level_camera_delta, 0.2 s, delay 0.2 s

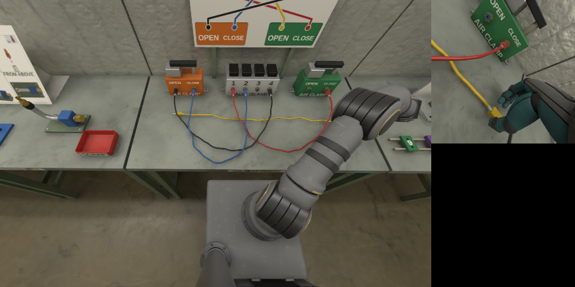R 589 591 434, 18 98 -1, 6 0 100, 28, tips 12 19 105, 17 60 105, 4 60 105. Base. Head 0 62. Camera 617, 0 88 47, 100 0 0

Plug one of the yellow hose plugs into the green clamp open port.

R502513500500500500499t500502500i500499500m500498500 B500500500 E500500
